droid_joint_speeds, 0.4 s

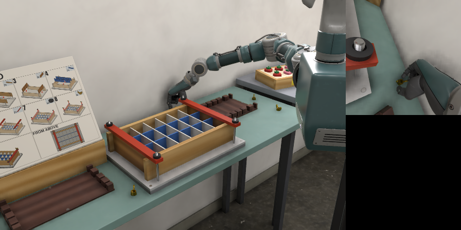R joints 70 79 -88 79 92 -35 -4, 547 -504 -7, 0 0 -100, 100 3 0, 15, tips 15 25 124, 15 68 125, 6 44 74, -10 41 66, -22 39 60. Torso joints 638. Base. Camera 275 926 660, 18 -88 -43, -98 -19 -3

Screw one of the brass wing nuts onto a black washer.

[0.00, 0.00, 0.00, 0.00, 0.01, 0.00, -0.01, 0.95, 0.000, 0.014, 0.000, 0.000, -0.012, 0.000, 0.000, 0.000, 0.000, 0.000, 0.000, 0.000, 0.000, 0.000, 0.000, 0.000, 0.000, 0.000, 0.000]
